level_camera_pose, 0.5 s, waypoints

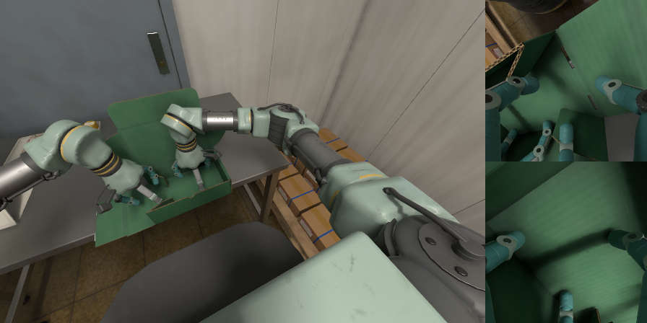R -168 510 385, -1 100 0, -56 -1 -83, 103, tips 0 -59 147, 52 30 146, -51 30 147. L -285 469 283, 21 97 8, -87 23 -44, 72, tips 0 45 147, 36 -22 147, -39 -22 146. Base. Camera 527, 0 74 67, 100 0 0
R458628346499600500444499417103t500500500i500500500m500500500 L429617321521597508413523456072t500500500i500500500m500500500 B500500500

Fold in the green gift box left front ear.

R458631346500600501444501417106t500499500i493500501m492504500 L416617318522596515413527458073i503498500m500499500
